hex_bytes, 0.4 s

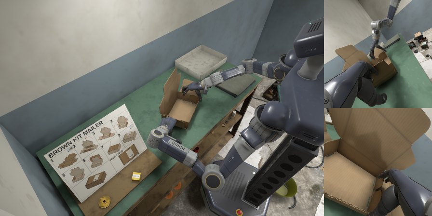R 189 936 952, -8 100 5, -88 -9 46, 96, tips 15 -18 120, 21 102 125, 3 112 120, -12 103 122, -28 101 104. L 51 907 667, 16 92 36, -38 40 -84, 38, tips 15 -11 124, 15 -83 125, 6 -44 75, -10 -40 66, -22 -39 60. Base. Camera 1840, -1 74 67, 100 1 0

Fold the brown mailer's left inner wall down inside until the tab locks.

80080080080080080000080080080080080080080080080080080080080080080080A5098AD8CD80E7FE9B1800800800800800800800800800800800800800800800800800800
